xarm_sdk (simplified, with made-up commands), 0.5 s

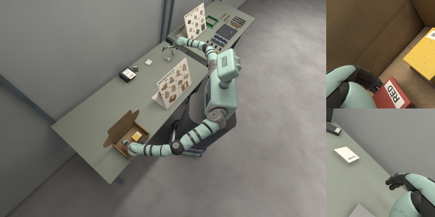R 440 -649 864, 6 21 -98, 96 -30 0, 81, tips 13 -23 96, 17 103 96, 3 103 97. L 623 395 815, 0 0 -100, -86 50 0, 50, tips 13 -5 104, 18 -68 106, 3 -68 105. Base. Camera 437 707 2045, -3 -49 -87, -98 -14 11
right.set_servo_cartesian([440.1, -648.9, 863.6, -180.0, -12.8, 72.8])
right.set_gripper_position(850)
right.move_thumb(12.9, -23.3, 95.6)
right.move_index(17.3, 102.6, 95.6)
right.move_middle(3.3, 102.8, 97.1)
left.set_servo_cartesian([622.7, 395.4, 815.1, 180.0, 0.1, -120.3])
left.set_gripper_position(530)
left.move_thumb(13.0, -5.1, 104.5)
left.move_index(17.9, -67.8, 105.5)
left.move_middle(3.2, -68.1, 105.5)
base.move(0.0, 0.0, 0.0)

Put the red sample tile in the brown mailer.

right.set_servo_cartesian([440.1, -648.7, 863.8, -180.0, -12.8, 72.8])
right.move_thumb(13.0, -24.0, 95.2)
right.move_index(17.3, 101.9, 96.3)
left.set_servo_cartesian([622.5, 394.8, 812.2, 179.9, 0.3, -120.3])
left.set_gripper_position(373)
left.move_thumb(13.6, -18.9, 103.8)
left.move_index(17.9, -60.0, 104.3)
left.move_middle(2.5, -62.4, 104.5)
base.move(0.0, -0.1, 0.0)
